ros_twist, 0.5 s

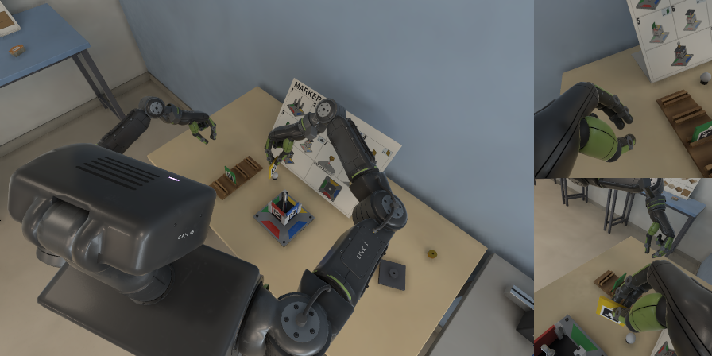R 485 -17 198, -40 9 -91, 7 100 7, 0, tips 15 40 125, 24 55 125, 5 53 126, -10 43 56, -22 42 51. L 549 262 113, -10 -38 -92, -91 40 -6, 13, tips 15 -33 124, 24 -61 126, 7 -61 125, -10 -40 66, -21 -39 59. Base. Camera -8 -198 907, 50 21 -84, 37 -93 -1

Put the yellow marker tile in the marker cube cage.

right_twist: {linear: {x: -0.027, y: -0.043, z: 0.001}, angular: {x: 0.01, y: 0.00, z: 0.71}}
right_gripper: {position: 0.000}
right_thumb: {thumb_x: 0.000, thumb_y: 0.000, thumb_z: 0.000}
right_index: {index_x: 0.000, index_y: 0.000, index_z: 0.000}
right_middle: {middle_x: 0.000, middle_y: 0.000, middle_z: 0.000}
right_ring: {ring_x: 0.000, ring_y: 0.000, ring_z: 0.000}
right_little: {little_x: 0.000, little_y: 0.000, little_z: 0.000}
left_twist: {linear: {x: 0.000, y: 0.000, z: 0.000}, angular: {x: 0.00, y: 0.00, z: 0.00}}
left_gripper: {position: 0.013}
left_thumb: {thumb_x: 0.000, thumb_y: 0.000, thumb_z: 0.000}
left_index: {index_x: 0.000, index_y: 0.000, index_z: 0.000}
left_middle: {middle_x: 0.000, middle_y: 0.000, middle_z: 0.000}
left_ring: {ring_x: 0.000, ring_y: 0.000, ring_z: 0.000}
left_little: {little_x: 0.000, little_y: 0.000, little_z: 0.000}
cmd_vel: {linear: {x: 0.000, y: 0.000}, angular: {z: 0.000}}
